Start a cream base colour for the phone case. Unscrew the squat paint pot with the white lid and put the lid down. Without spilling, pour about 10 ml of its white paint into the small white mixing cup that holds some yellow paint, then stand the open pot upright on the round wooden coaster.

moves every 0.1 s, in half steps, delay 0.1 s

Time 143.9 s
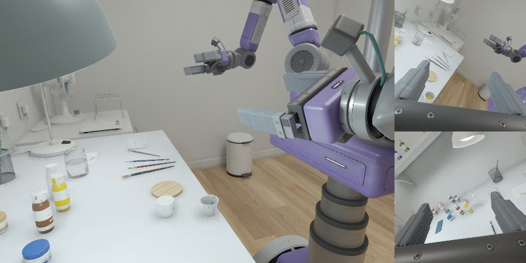C517 R494509481411507455462544582094e573437491 L525517349449507586578461549094e589452325

hold
R498502493503496500500 L497506503499498501500
R497508480506490500500 L493516510499496501500
R495514462510482501500 L488530519497492503500
R490522444514476502500 L482544527494488506495
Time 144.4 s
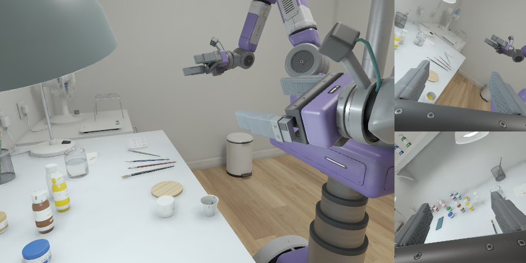C517 R493511476414509449456540581094e572438492 L523520351446507584577463552094e588453324

R487530424520466502500 L475560535492482509500
R485538408527458501500 L469572539490478510497
R486544399531454499500 L464582541489474512500
R486550396534454499500 L463586542490472513497
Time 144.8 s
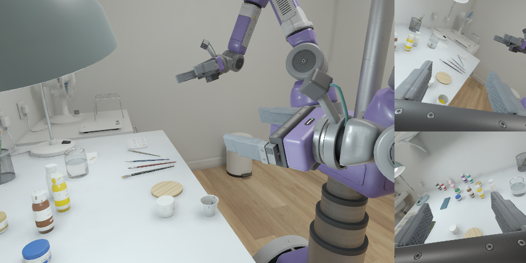C517 R490519457433520429433525570094e564441493 L517535359433508574570472566086e581460321

R484554394535454498500 L461586541488470513500
R484556394537454496500 L457586539486470515496
R484558397539458493500 L454584534485468516500
R485562400541460492493 L454580528485466516500e434604500
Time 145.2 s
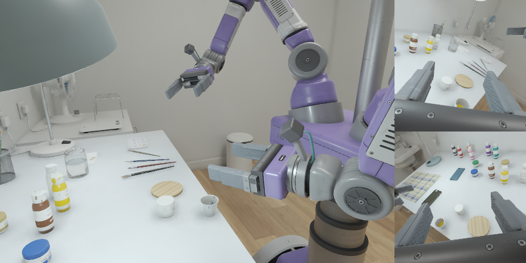C517 R487531434460543419413511548094e552445491 L508554368417505556555486582079e567479316

R486566401542464490500 L460570519486468515500
R483570404546468489486 L464556515489472512497
R483572410549474489500 L473540508490478510500
R484574416551480487500e438516389 L483526503493486507500
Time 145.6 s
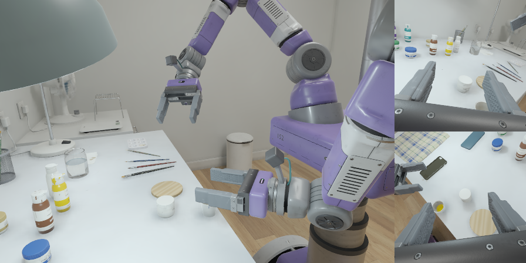C517 R483547413484571431404505528080e537450478 L500567372407501538538498593076e557498318

R485574425552488486492e448520368 L489516500496492504500
R485574434553496484500e466524347 L494506500499496501500
R489572445555504486494
R490568455555510489500
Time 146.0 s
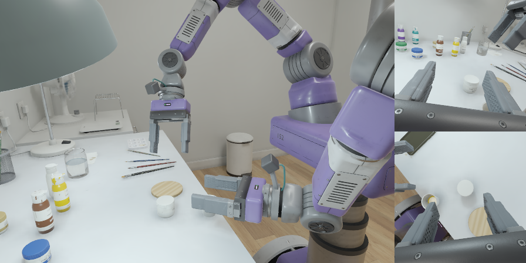C517 R480563398496593464403506525066e529456445 L498569372406500534534500594076e556502319

R492560465549514492500
R495550476539518493500
R497536486531516496500
R498524493521512498500
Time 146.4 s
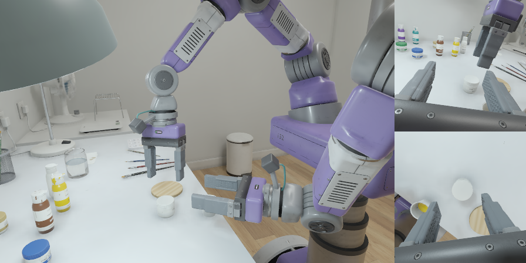C517 R478574393499600494407501537066e531467419 L498569372406500534534500594076e556501319

R498514496513508498500
hold
hold
R501500501
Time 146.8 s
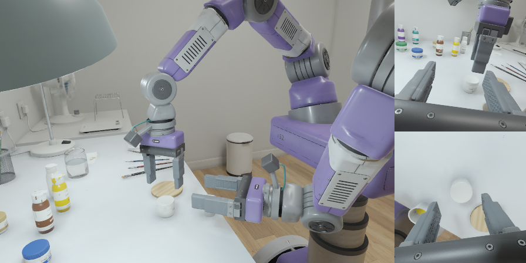C517 R478576392500600500408500540066e532470415 L498569372406500534534500594076e556501319

hold
R500506500
R500518500
R497534500500500500495
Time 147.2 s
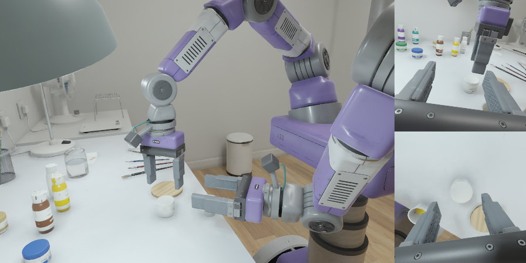C517 R478578392500600500408500540066e531471415 L498569372406500534534500594076e556501319

R496548499
R497550497500500500490
R500542500
R499528501
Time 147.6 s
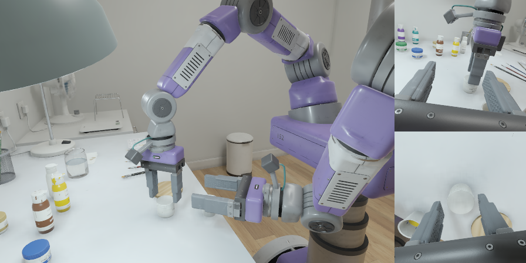C517 R477587392500600500408500540056e528478413 L498569372406500534534500594076e556501319

R500512500
R500502500500500500478
hold
hold
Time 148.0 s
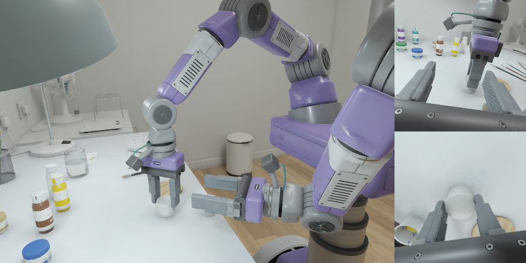C517 R477589392500600500408500540044e528479413 L498569372406500534534500594076e556501319

hold
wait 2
R501486499
R501468496
R503446491
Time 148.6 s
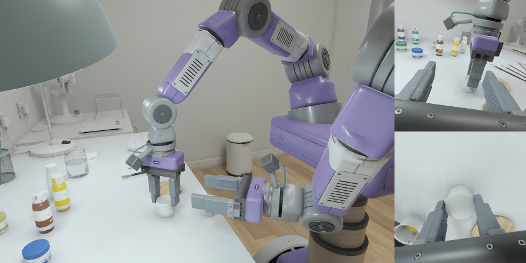C517 R477587392500600500409500540044e529477413 L498569372406500534534500594076e556501319

R508430486
R519420468500502500500
R533420451
R551436441
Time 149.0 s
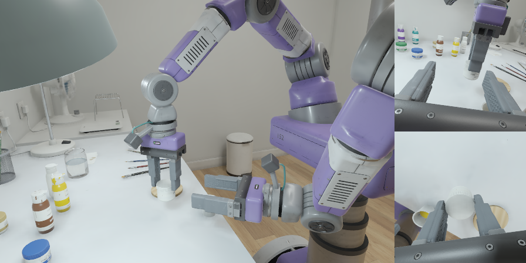C517 R480571387500600500409500541044e536467412 L498569372406500534534500594076e556501319

R565458437
R571478443500502500500
R567490456
R553498470
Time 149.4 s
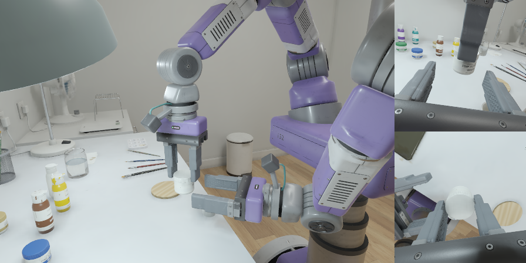C517 R494563374500600500409500542044e548462407 L498569372406500534534500594076e556501319

R538500483
R518502492
hold
hold
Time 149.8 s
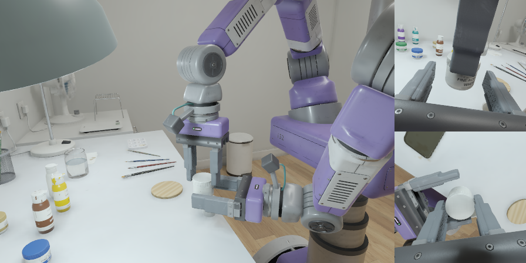C517 R501563371500600500409500542044e551461406 L498569372406500534534500594076e556501319

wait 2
L500500500500500500460
L500500500500500500460
L500500500500500500460
hold
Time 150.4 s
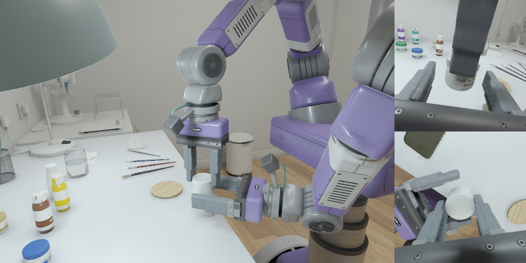C517 R501563371500600500409500542044e550461406 L498569372406500534534500594062e556501319

L500500500500500500470
hold
hold
hold
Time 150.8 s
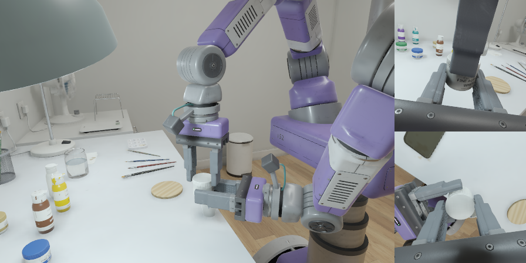C517 R501563371500600500409500542044e550461406 L498569372406500534534500594041e556501319

hold
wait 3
R500498500500484500500
R500498500500466500500
R501500501500438500500
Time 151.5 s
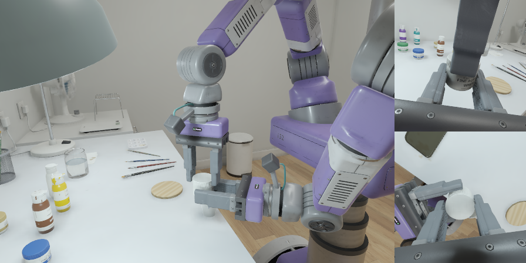C517 R501563371500600500406500533044e550460407 L498569372405500531531500595041e556502319

R501500501500414500500
R500498500500400500500
R500498500500392500500
R499498499500390500500
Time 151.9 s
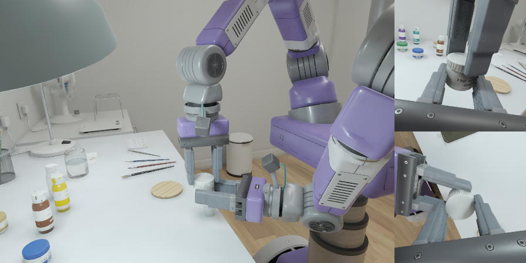C517 R501563371500600500407500464044e545459412 L499569372406500534534500594041e556502319

R500498500500392500500
R500498500500394500500e468502531
R500498500499394499500
R500498500499392499500
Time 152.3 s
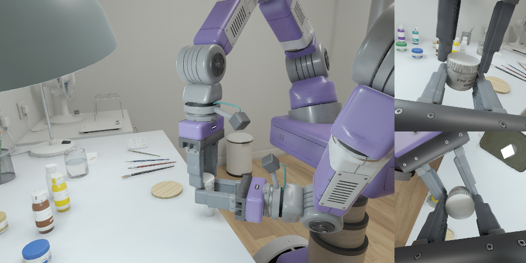C517 R501563371500600500462500408044e539460418 L498569372406500534534500594041e556501319

R500498500500392500500
R501500499500394500500
R501500499500394500500
R500498500500392500500
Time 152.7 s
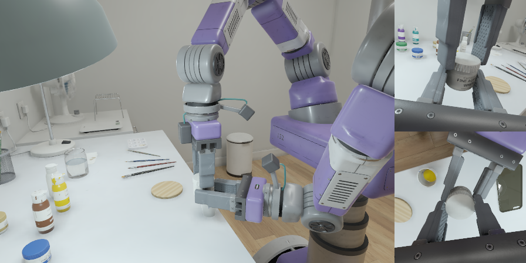C517 R501563371500600500541500409044e534461423 L498569372406500534534500594041e556501319

R500498500501392499500
R501498499500392500500
R501500499499392499500
R500498500499392499500
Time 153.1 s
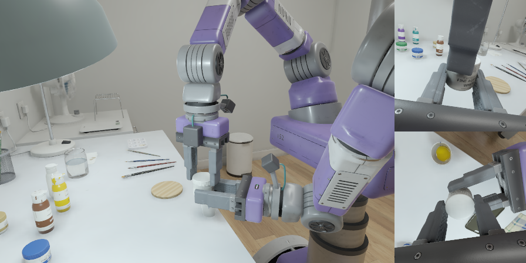C517 R501563371500600500594500467044e529464427 L498569372406500534534500594041e556501319

R500498500500392500500
R501498499500394500500
R501500499500394500500
R500500500500392500500
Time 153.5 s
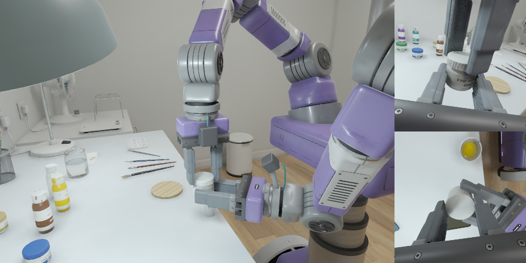C517 R501563371500600500589500545044e525467431 L498569372406500534534500594041e556501319

R501498501500392500500
R501498501500392500500
R500498500500394500500
R500500500500404500500
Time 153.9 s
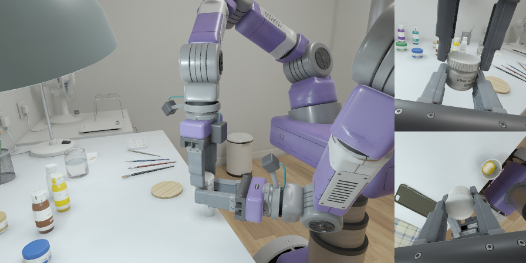C517 R501562371500600500529500596044e521470435 L499569372406500534534500594041e556501319

R500498500500420500500
R500494500500454500500
R500488500
R501492501500498500500
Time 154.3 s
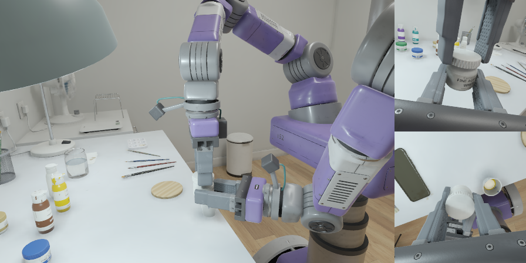C517 R501561371500600500491500600044e520471437 L498569372406500534534500594041e556501319

hold
R500500500
hold
R500498500
R499490501500506500500
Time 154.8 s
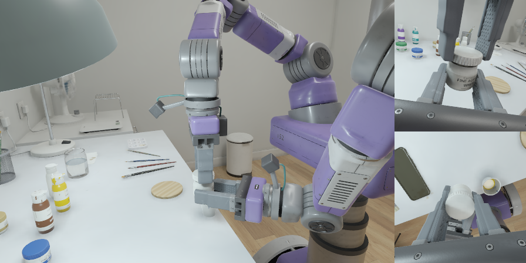C517 R501561371500600500491500600044e520471437 L498569372406500534534500594041e556501319

R494482506500514500500
R488480510500536500500
R481484518501558499500e503490511
R468492528501580499500e500492514
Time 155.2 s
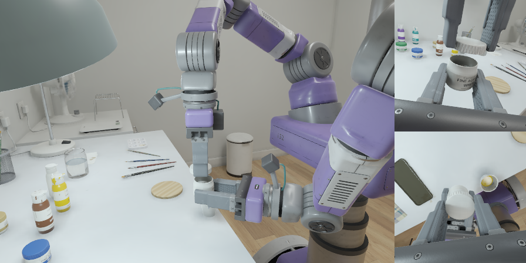C517 R498557373500600500517500599044e521469438 L498569372406500534534500594041e556501319

R457504539500594500500
R450520547500600500500
R450534547500602500500
R452550545500604500500
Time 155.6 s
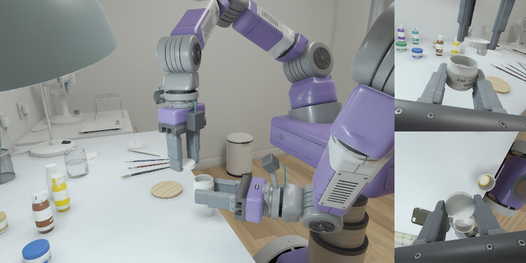C517 R488561382500600500579500561044e520468441 L498569372406500534534500594041e556501319

R456564541500604500500
R463574534501604501500
R470580526501604501500
R479582519499600501500
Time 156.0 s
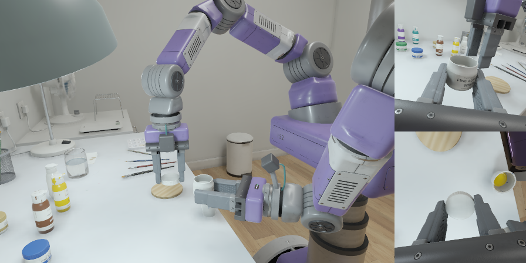C517 R480576390500600500599500487044e518474438 L498569372406500534534500594041e556501319

R486580515499592501500
R493570507500570500500
R497558503500544500500
R500544500500520500500
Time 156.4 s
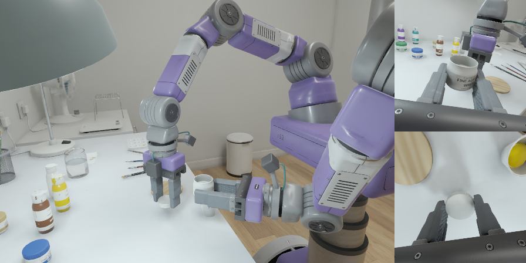C517 R478593392500600500578500437044e516483433 L498569372406500534534500594041e556501319

R500530500
R500516500
R500506500500500500511
hold
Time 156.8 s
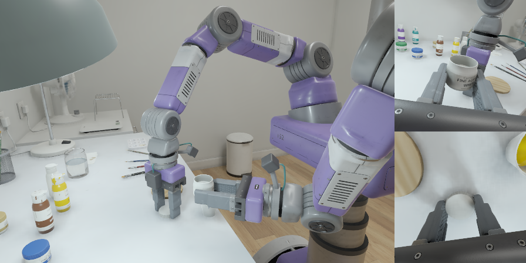C517 R478596392500600500577500436044e515486432 L498569372406500534534500594041e556501319

hold
hold
hold
hold
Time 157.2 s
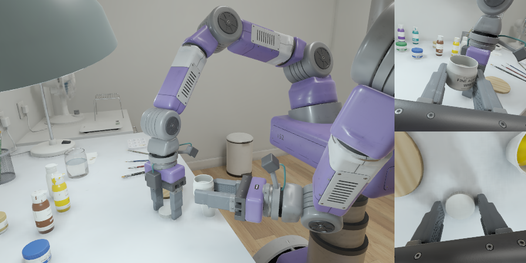C517 R478596392500600500577500436055e515486432 L498569372406500534534500594041e556501319

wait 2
R500486500
R500470500500504500504
R503454500500524500500
R507442501500550500505
